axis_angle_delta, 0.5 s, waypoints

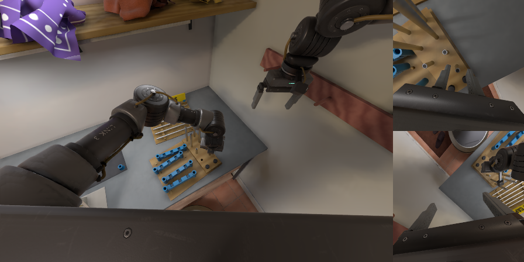R 495 -254 440, 0 0 -100, 0 100 0, 110. L 491 -70 103, 25 -4 -97, -17 -98 0, 37. Base. Head 1 54. Camera 144 2 776, 57 1 -82, 2 -100 0

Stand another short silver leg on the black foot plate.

right position: 0.0 0.0 0.0
left position: 0.2 0.1 -4.5; rotation: -0.21 -0.97 0.08 0.6
base: 0.0 0.0 0.0
